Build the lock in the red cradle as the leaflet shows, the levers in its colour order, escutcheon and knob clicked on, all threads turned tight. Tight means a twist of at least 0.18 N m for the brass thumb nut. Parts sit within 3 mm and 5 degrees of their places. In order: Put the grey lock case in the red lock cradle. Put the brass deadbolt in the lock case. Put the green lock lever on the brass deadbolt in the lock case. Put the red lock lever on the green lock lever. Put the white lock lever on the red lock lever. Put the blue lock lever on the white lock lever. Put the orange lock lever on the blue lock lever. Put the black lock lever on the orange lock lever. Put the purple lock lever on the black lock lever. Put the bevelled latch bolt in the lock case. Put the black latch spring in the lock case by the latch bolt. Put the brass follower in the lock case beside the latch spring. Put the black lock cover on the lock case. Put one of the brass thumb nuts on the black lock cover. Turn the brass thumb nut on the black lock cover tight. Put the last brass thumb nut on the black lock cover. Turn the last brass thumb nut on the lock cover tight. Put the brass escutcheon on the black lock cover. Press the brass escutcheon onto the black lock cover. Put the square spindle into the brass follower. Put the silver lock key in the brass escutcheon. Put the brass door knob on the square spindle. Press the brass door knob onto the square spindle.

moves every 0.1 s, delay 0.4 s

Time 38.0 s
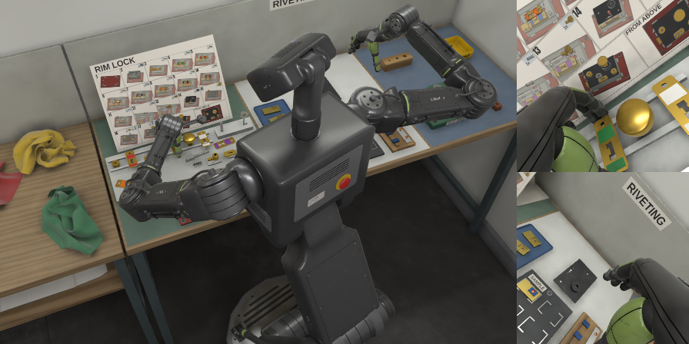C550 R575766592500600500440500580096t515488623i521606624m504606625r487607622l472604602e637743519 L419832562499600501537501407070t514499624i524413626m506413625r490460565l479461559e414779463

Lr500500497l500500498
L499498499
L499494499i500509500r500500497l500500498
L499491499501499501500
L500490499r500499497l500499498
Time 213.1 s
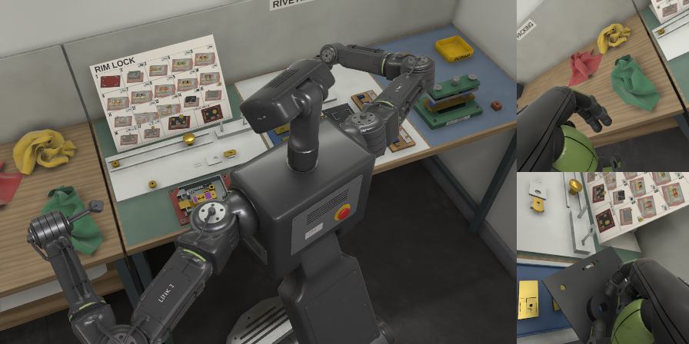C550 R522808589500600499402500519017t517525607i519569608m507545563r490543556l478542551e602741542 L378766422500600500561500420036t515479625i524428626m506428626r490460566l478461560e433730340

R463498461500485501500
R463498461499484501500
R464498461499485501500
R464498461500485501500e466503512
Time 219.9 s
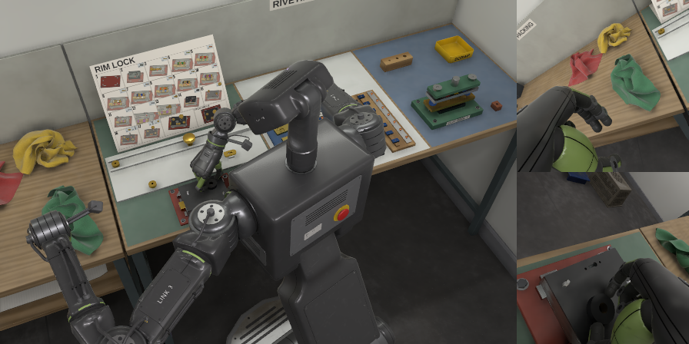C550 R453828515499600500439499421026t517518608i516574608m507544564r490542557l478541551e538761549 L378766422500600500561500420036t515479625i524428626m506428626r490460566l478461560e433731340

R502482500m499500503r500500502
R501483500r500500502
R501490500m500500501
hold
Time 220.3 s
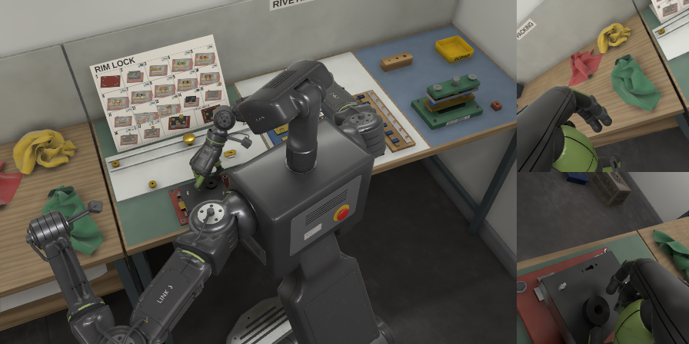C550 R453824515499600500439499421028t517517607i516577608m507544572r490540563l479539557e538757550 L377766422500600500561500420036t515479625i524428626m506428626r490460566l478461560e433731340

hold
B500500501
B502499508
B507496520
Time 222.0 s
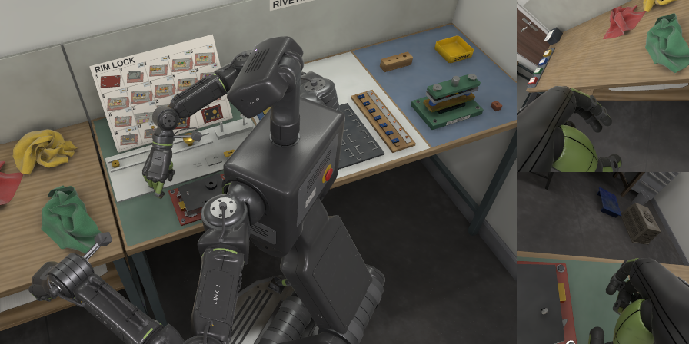C550 R417818503499600500477499403028t517517607i516577608m506543574r490540566l479539559e477755571 L388766387500600500588500453036t515479625i524428626m506428626r490460566l478461560e475731336

hold
hold
hold
hold
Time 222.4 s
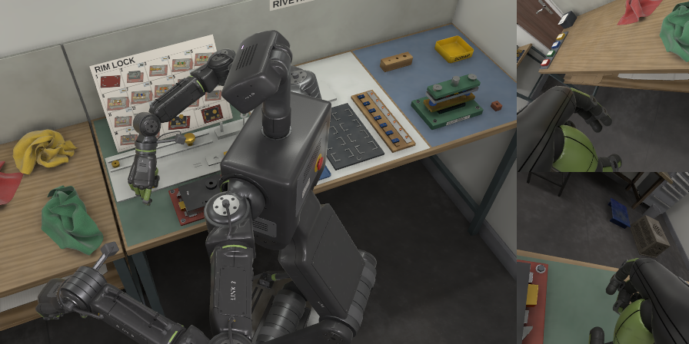C550 R411818498499600500486499401028t517517607i516577608m506543574r490540566l479539559e467755572 L392766380500600500592500461036t515479625i524428626m506428626r490460566l478461560e482731337

hold
Rt500500502i500502503m500500502
Rt502493511i501510513m499503518
Rt501484516i503521516m499518538
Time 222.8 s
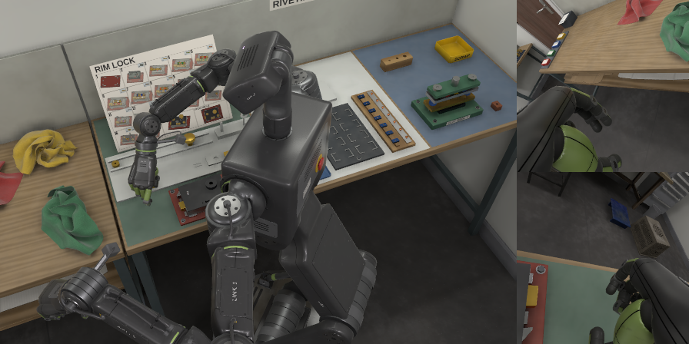C550 R411818498499600500486500401028t517517607i516577608m506543574r490540566l479539559e468755572 L392766380500600500592500461036t515479625i524428626m506428626r490460566l478461560e481731337

Rt497475514i505522513m500551547
Rt500478507i505515505m501554534
Rt498486500i505505500m501542512
Ri503504499m501522500
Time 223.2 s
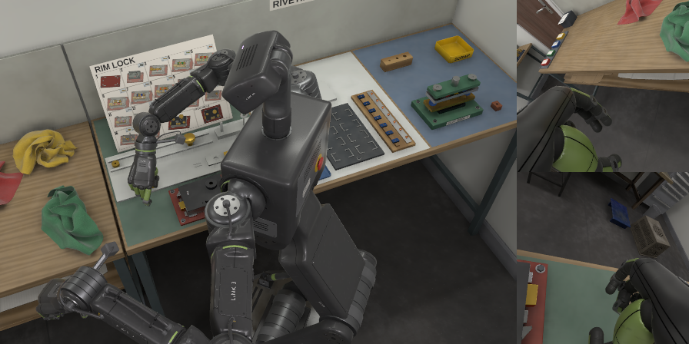C550 R411818498499600500486499401035t518513613i516583617m505544585r490540566l479539559e468755572 L392766380500600500592500461036t515479625i524428626m506428626r490460566l478461560e481731337

hold
hold
R497497506500503500500t500514501i500486501m500488500
R491496512500507500500t500517501i500488501
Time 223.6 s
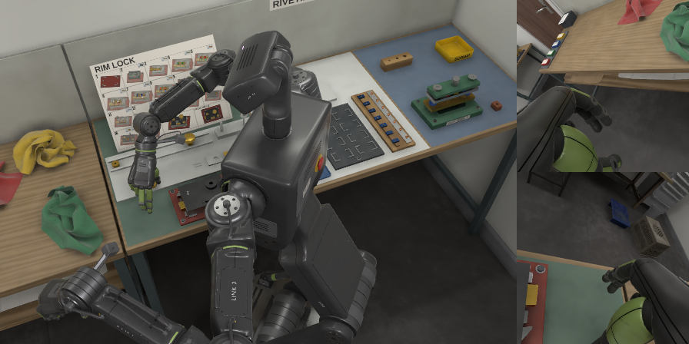C550 R411818498499600500486499401096t516489623i523602625m506599626r490540566l479539559e468755572 L392766380500600500592500461036t515479625i524428626m506428626r490460566l478461560e481731337

R486496519500510500500t500516501i500487500m500488500
R483497523500513500500t499513500i500490500m500488500
R480497526500516500500t499515500i500488500m500488500
R478498528500517501500t500514500i500488500m500488500
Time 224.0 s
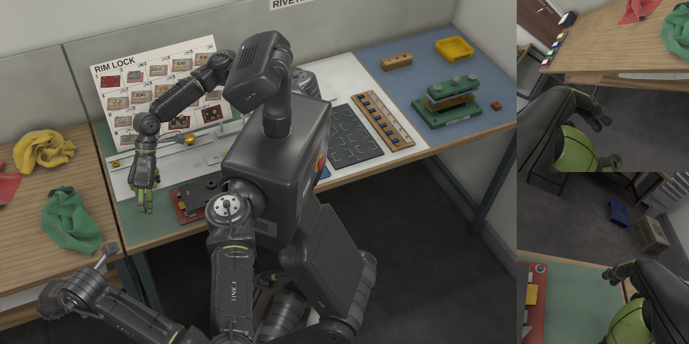C550 R410818500499600500483500401089t515495624i523598626m506600625r490540566l479539559e468755572 L392766380500600500592500461036t515479625i524428626m506428626r490460566l478461560e481731337

R477498528500519501500t500510500i500489500m500488500e503495504
R478499528500520500500t500502500i500495500m500495500e501493503
R478498529500520500500t500501500i500495500m500495500e498494501
R477498529500520500500t500501500i500498500m500499500e499495500
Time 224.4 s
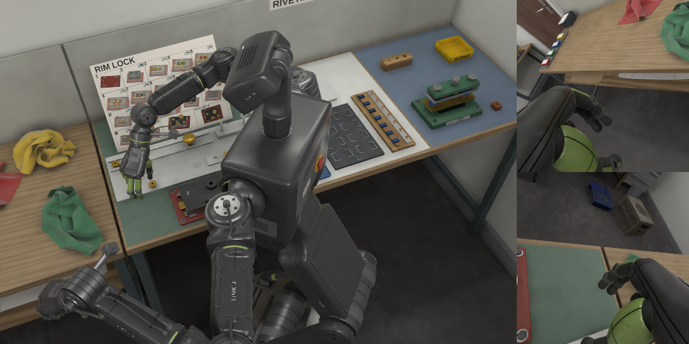C550 R401817510499600500462500407055t515513624i523584625m506584625r490540566l479539559e470754574 L392766380500600500592500461036t515479625i524428626m506428626r490460566l478461560e481731337

R477499529500520501500t501513498i500493499m500493499r500500498l500501499e497496499
R477500528500520501500t501506499i500497499m500497499r499500500l500501500
R478502528500519500500t501518496i499490498m500490498r500500498l500501498
R478503527500518500500t499494501i500502501m500501501r500500501l500500501
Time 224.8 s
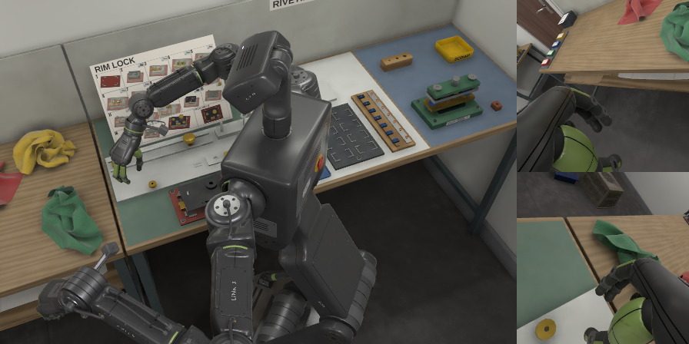C550 R390817522500600500437500423042t515519624i523575625m506576625r490540566l479539559e470752575 L392766380500600500592500461036t515479625i524428626m506428626r490460566l478461560e481731337

R480505525500516501500r500500501
R483507522501513501500i501505501
R489510516500510500500t500495501
R494512509500507500500m500501500
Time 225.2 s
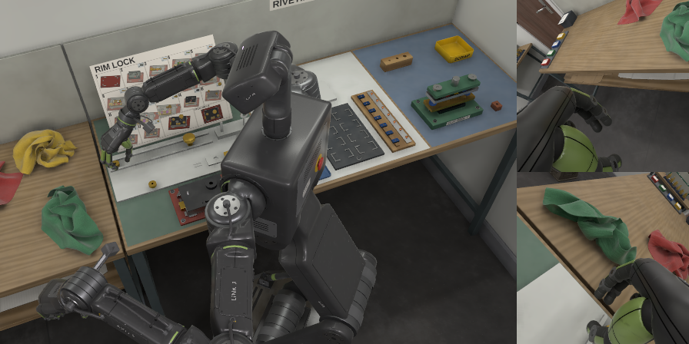C550 R381817533500600500419500442027t516529623i523570624m506570624r490540565l479540559e468751574 L392766380500600500592500461036t515479625i524428626m506428626r490460566l478461560e481731337

R498508504
hold
hold
R501504501500500501500
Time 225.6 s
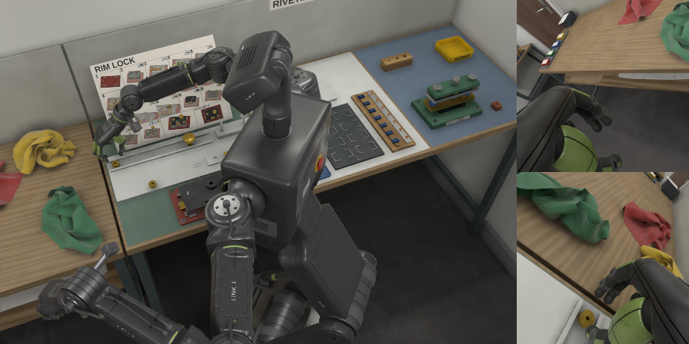C550 R373822542500600500408500461036t515521624i524573625m506572625r490540566l479539560e465754570 L392766380500600500592500461036t515479625i524428626m506428626r490460566l478461560e481731337

R501511501501500501500
R501514500501500501500
R501513500e497505495
R501511500500500501500
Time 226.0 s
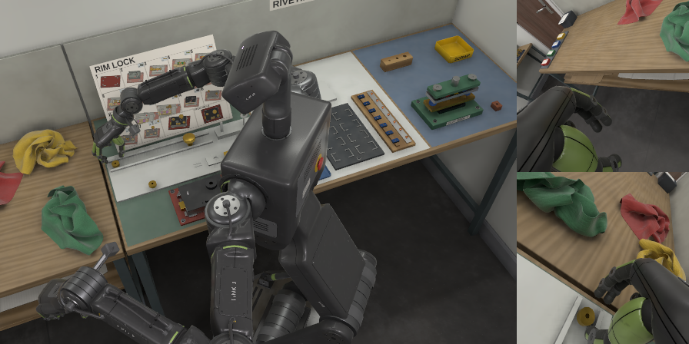C550 R372823543500600500407500463037t515521625i524573625m506573625r490540566l479539560e465754569 L392766380500600500592500461036t515479625i524428626m506428626r490460566l478461560e481731337

R501509501t500506500i500495500m500495500
R502505500500501500500
R502503500500501500500m500495500
Rt501507499i500495500m500495500
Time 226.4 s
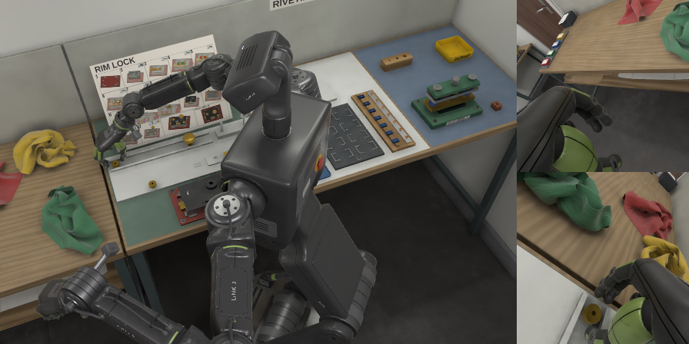C550 R372829543499600501407499463037t515521625i524573625m506573625r490540566l479539560e465757568 L392766380500600500592500461036t515479625i524428626m506428626r490460566l478461560e481731337

Rt501508499i500495500m500495500
Rm500495500
Ri500495500m500495500
Rt501508499i500495500m500495500
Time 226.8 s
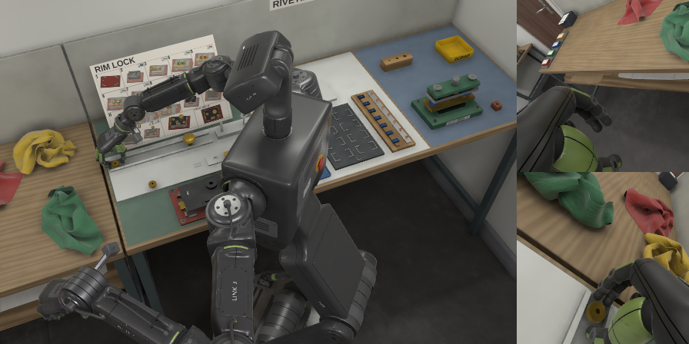C550 R372831543498600501407499464031t514522625i524568625m506568625r490540566l479539560e464758567 L393766380500600500592500461036t515479625i524428626m506428626r490460566l478461560e481731337

Rt501509499i500495500m500495500
Ri500495500m500494500
R501502500m500495500
R501498500t501505499i499500500m500494500
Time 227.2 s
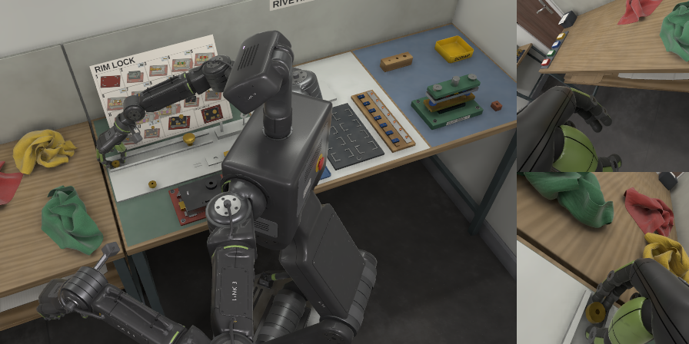C550 R372831543499600501407499464025t514522625i524563625m506562626r490540566l479539560e464758567 L392766380500600500592500461036t515479625i524428626m506428626r490460566l478461560e481731337

R501492500t501510498i499497499m500498499
R501487501t501517496i498492497m500494496r500500498l500500498
R502484501t501519495i498490496m499493495r500500497l501500497
R502484500
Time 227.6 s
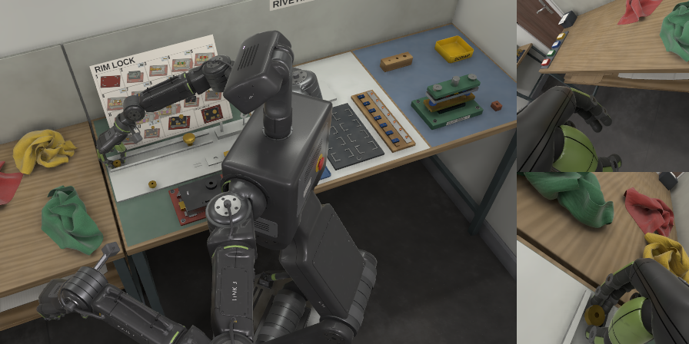C550 R372831543499600501407499464019t514523625i524558626m506556626r490540566l479539560e464757567 L392766380500600500592500461036t515479625i524428626m506428626r490460566l478461560e481731337

R502486500500499500500t501518495i498490496r500500497l501501497
R501492501r500500497
Rl500500498
R501499500r500500497l500500498
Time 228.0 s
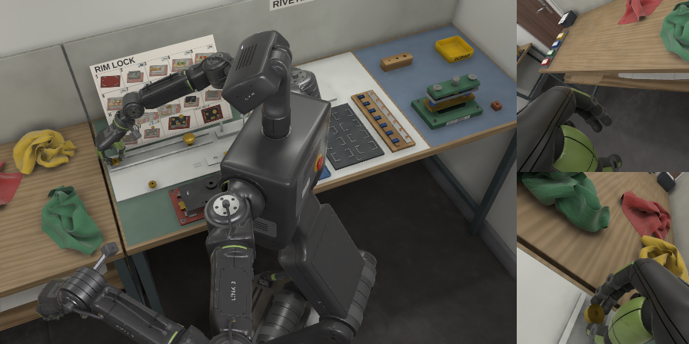C550 R372826543498600501407499463016t515526625i523559626m506555625r490540564l479539557e465754570 L392766380500600500592500461036t515479625i524428626m506428626r490460566l478461560e481731337

hold
Rr500501497l500501498 B499499500
B493493500
B483483500
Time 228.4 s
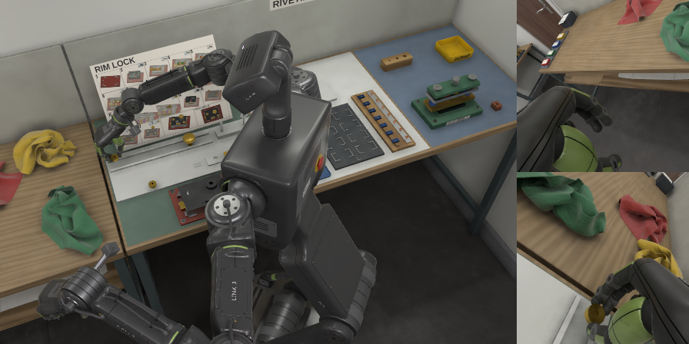C550 R372823543498600501407499463016t514526625i523559625m505555625r490540561l479540555e465754570 L392766380500600500592500461036t515479625i524428626m506428626r490460566l478461560e481731337

Rr500501498l500501498 B473473500
B469469501
B471472501
Rt501518496r500502499 B480481500
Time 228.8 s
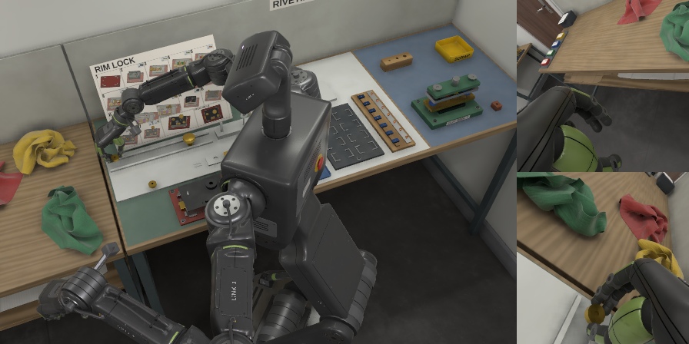C550 R373824543499600501407499463016t514526625i523559625m505555625r490541558l478541553e467754571 L393767380501600500592500461036t515479625i524428626m506428626r490460566l478461560e483731337

B492492500
hold
hold
hold
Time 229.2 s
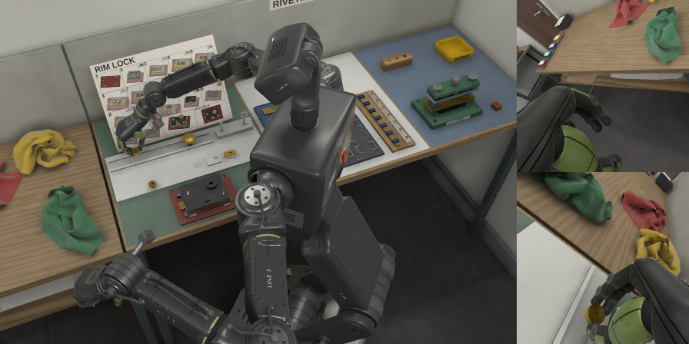C550 R391823550498600501407498463016t514526625i523559625m505555625r490542556l478542551e483753578 L412765388499600500592501461036t515479625i524428626m506428626r490460566l478461560e500731344

hold
hold
hold
hold
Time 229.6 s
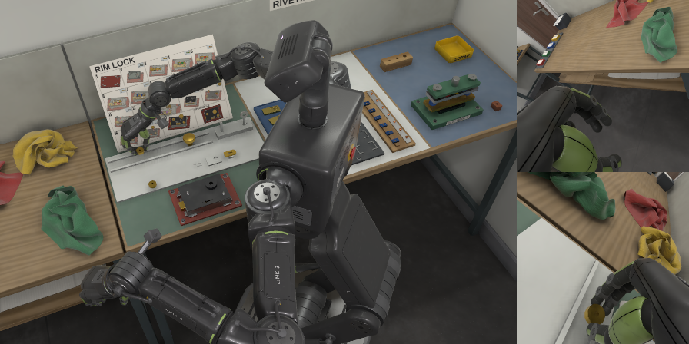C550 R390824550499600501407499462016t514526625i523559625m505555625r490543555l478542551e484754577 L411767387501600500592499461036t515479625i524428626m506428626r490460566l478461560e501731345

hold
hold
R506490496
R514482490
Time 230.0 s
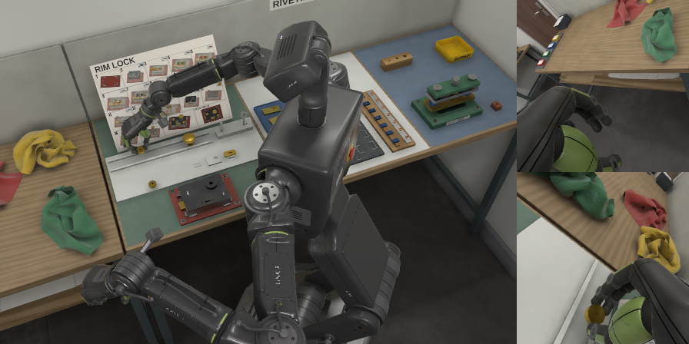C550 R392823551498600501407499463016t514526625i523559625m505555625r490543555l478542551e485754578 L413766388500600500592500461036t515479625i524428626m506428626r490460566l478461560e502731345

R524482479
R533489467t500519494i499489496
R537494461499500499500t501521494i498488496m500492497
R537497460t501523493i498487496m500491496e509496508
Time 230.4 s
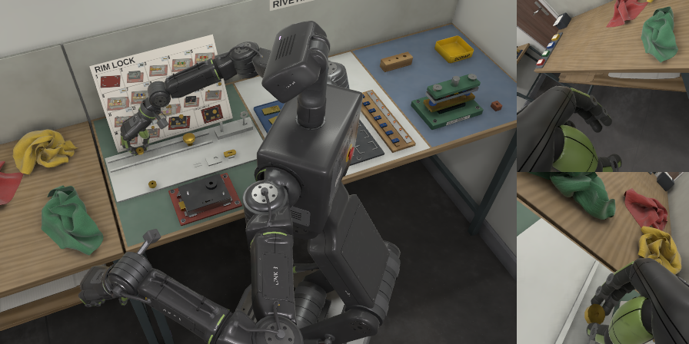C550 R393821549498600501407499463016t514526625i523559625m505555625r490543555l478542551e487751580 L412767388500600500592500461036t515479625i524428626m506428626r490460566l478461560e502731345

R538499459t503524492
R538500460t503523493i497487495m500490495
R538500460499500499500t504523493
R537499461
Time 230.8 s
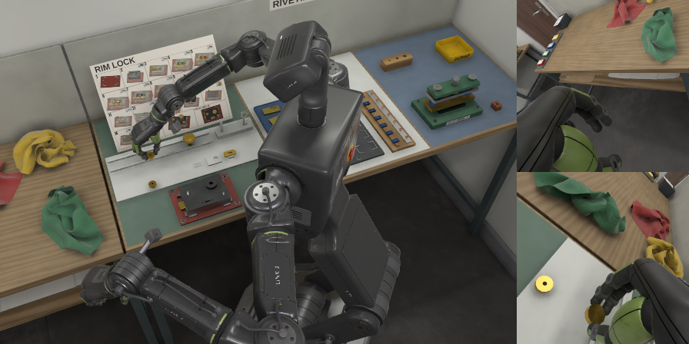C550 R405817537498600501407499462015t513527625i524558625m506556625r490543556l478542551e491748585 L413766388500600500592500461036t515479625i524428626m506428626r490460566l478461560e502731345

R535499464e495507494
R530500469500500499500e494507493
R519502481
R509504491t504520494i498488495m499491495
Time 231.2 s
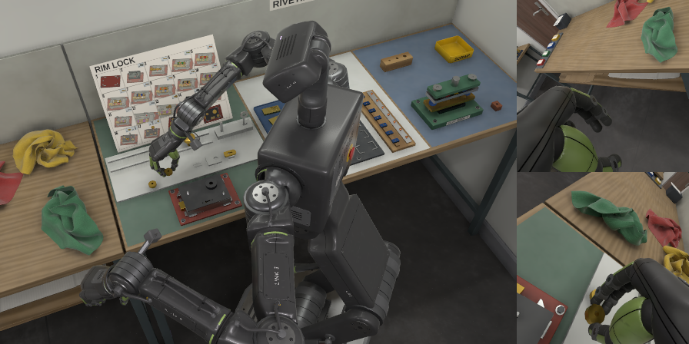C550 R422817520499600500407499463015t512527625i524558626m506556626r490543555l478542551e493751586 L412766388500600500592500461036t515479625i524428626m506428626r490460566l478461560e501731345

Rt504518495i498489496m499492496
Rt503517495
R501499501i498489496m500494497
hold
